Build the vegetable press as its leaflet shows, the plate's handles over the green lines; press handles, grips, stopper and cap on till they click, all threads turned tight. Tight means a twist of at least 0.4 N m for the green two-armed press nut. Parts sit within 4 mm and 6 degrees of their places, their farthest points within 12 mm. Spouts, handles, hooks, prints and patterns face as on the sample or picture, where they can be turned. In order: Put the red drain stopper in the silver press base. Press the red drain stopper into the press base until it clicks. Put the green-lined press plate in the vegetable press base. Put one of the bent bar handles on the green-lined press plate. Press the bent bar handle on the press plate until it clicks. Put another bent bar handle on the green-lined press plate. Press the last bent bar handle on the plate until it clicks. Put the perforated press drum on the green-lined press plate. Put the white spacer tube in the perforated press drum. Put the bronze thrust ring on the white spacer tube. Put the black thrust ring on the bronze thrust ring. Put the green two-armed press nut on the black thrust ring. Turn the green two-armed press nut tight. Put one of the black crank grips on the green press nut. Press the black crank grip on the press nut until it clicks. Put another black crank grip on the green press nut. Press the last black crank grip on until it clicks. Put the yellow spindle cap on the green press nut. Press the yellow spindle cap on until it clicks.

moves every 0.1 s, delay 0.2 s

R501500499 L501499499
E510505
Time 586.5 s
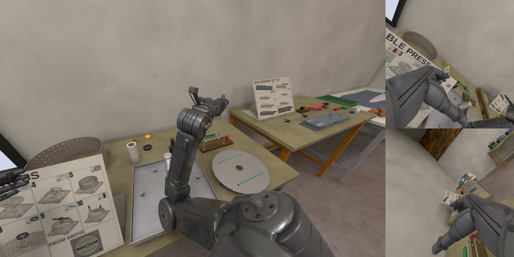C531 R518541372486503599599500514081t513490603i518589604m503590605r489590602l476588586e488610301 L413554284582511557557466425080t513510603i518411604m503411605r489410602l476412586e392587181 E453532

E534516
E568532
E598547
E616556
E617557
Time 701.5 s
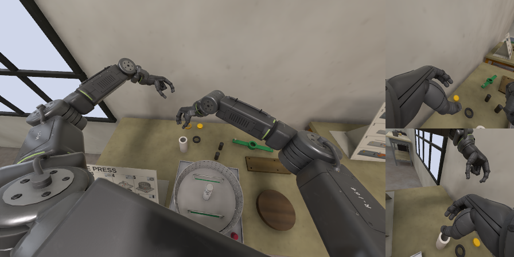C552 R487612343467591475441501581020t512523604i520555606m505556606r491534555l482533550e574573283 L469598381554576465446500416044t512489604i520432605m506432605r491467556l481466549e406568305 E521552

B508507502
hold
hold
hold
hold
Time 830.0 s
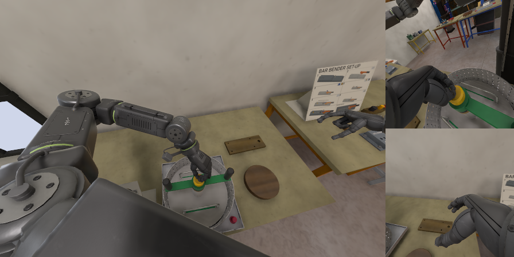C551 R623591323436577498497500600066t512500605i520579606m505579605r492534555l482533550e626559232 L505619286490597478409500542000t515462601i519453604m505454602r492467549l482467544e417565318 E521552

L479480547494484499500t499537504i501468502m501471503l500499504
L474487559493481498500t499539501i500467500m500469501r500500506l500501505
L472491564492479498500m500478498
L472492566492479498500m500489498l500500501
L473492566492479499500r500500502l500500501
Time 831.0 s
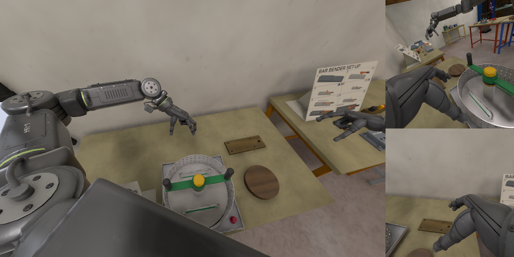C551 R623591323436577498497500600080t512493604i520585605m505585605r492534555l482533550e627559231 L488605329509591459400507494079t512507604i520415606m506415605r492466556l482467550e400559307 E521552

L484496538496487499500
L491498522
hold
hold
hold
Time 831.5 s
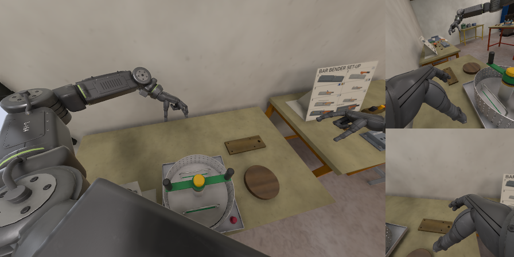C551 R623591323436577498497500600080t512493604i520585605m505585605r492534555l482533550e627559231 L481602347519588456404508474079t512507604i520415606m506415605r492466556l482468550e401558307 E521552

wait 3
L500500498
R500499498
hold
hold
L500499499
R499500499
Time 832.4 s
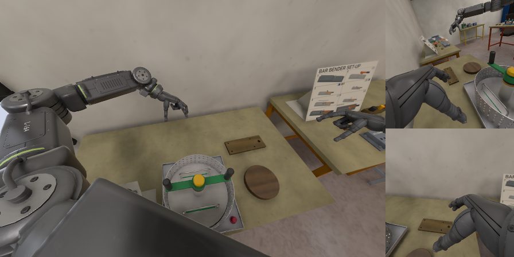C551 R623591323436577498497500600080t512493604i520585605m505585605r492534555l482533550e627559231 L481603347519588456404508474079t512507604i520415606m506415605r492466556l482468550e401558307 E521552

hold
hold
hold
hold
hold
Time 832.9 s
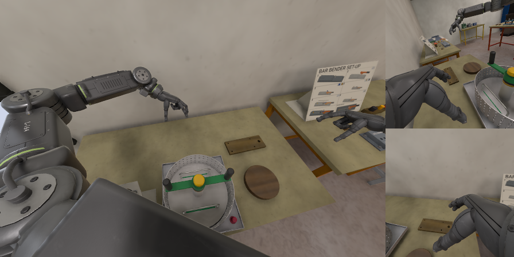C551 R624591323436577498497500600080t512493604i520585605m505585605r492534555l482533550e627559231 L481602347519588456404507474079t512507604i520415606m506415605r492466556l482468550e401558307 E521552

hold
hold
hold
hold
hold
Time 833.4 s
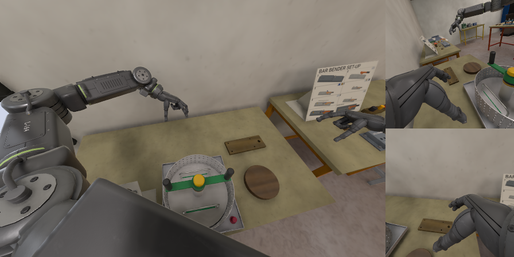C551 R624591323436577498497500600080t512493604i520585605m505585605r492534555l482533550e627559231 L481602347519588456404507474079t512507604i520415606m506415605r492466556l482468550e401558307 E521552

done
